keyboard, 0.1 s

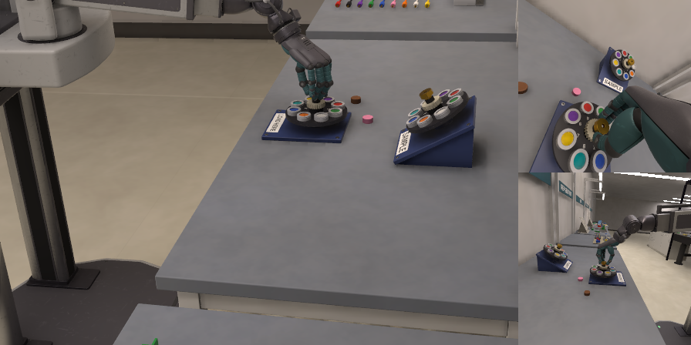R 83 738 1858, 0 100 -1, 82 0 -58, 24, tips 15 27 122, 21 66 123, 4 66 123, -13 60 120, -28 64 108. Base. Camera 831, -3 45 89, 100 7 0

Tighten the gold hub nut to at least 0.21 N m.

> x17 thumb 2 13 -5 index 0 -7 -1 middle 0 -4 -2
